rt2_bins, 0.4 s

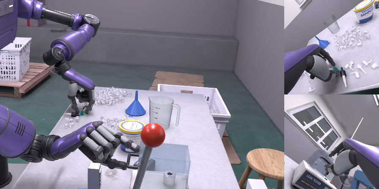R 717 -731 864, 84 -38 -39, 40 -6 91, 16, tips 36 56 218, 38 138 227, 10 60 133, -15 52 125, -32 51 146. L 515 32 727, 0 0 -100, -100 -9 0, 4, tips 37 -54 219, 37 -108 219, 10 -60 133, -16 -58 117, -33 -53 125. Camera 662 -1716 1457, 10 94 -34, 99 -8 6

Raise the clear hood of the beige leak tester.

0 128 128 128 128 128 128 231 128 128 128 128 128 128 128 128 128 128 130 124 128 127 124 128 128 128 128 128 128 255 127 120 128 128 133 128 128 128 128 128 128 128 128 127 125
